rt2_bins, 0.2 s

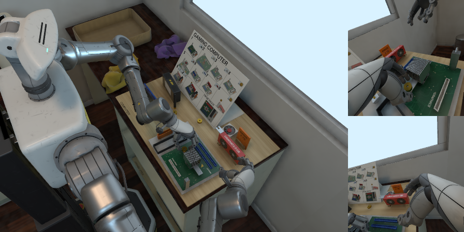R 529 -302 185, 13 75 -65, 98 -17 0, 63, tips 12 11 134, 25 90 135, 7 90 135, -11 43 71. L 465 -88 64, -13 -22 -97, -84 54 0, 32, tips 15 -27 134, 25 -75 135, 7 -75 135, -11 -44 71. Base. Camera 81 -602 1133, 33 51 -79, 84 -53 0

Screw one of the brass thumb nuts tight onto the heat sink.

0 128 128 128 128 128 128 101 128 128 128 128 128 128 128 128 128 128 128 128 128 126 129 127 130 149 176 128 128 128 128 128 128 128 128 128 128 128 128 128 128 128
